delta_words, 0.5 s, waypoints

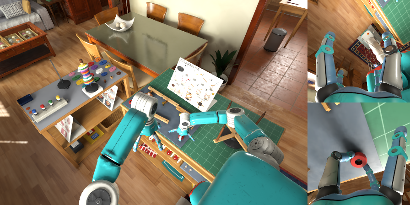R 178 1110 630, -1 100 1, -39 0 -92, 32, tips 0 -22 123, 92 0 112, 0 23 123, -92 0 112. L -38 640 361, 0 100 0, 68 0 73, 126, tips 0 73 123, 73 0 123, 0 -73 123, -73 0 123. Base. Camera 1133, -2 76 65, 100 2 0

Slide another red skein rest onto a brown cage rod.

R right 25 up 78 near 6 ccw 14 close 15t500508497i492500505m500489496r507500505 L right 1 cw 1 B501500500
